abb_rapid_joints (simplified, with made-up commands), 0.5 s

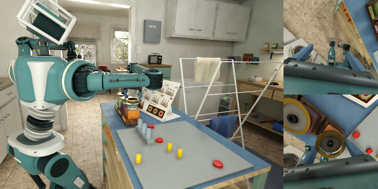R joints 92 55 -86 108 -87 95 -136, 437 -238 165, 0 1 -100, 18 -98 -1, 88. L joints 143 53 -121 120 -57 88 -122, 352 221 288, 0 0 -100, 0 -100 0, 110. Torso joints 424. Base. Camera -436 -784 469, 85 46 -25, 49 -87 3
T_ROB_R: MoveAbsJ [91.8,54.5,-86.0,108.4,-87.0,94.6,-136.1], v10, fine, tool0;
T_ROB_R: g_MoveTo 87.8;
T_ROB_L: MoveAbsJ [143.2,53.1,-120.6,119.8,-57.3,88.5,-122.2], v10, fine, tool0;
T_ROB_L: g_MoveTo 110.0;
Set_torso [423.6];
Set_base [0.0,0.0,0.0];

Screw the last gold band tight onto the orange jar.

T_ROB_R: MoveAbsJ [89.6,54.9,-87.0,109.1,-89.0,92.5,-136.0], v40, fine, tool0;
T_ROB_R: g_MoveTo 78.1;
T_ROB_L: MoveAbsJ [143.2,52.9,-120.6,119.7,-57.3,88.5,-122.2], v10, fine, tool0;
Set_base [0.0,-0.1,0.0];
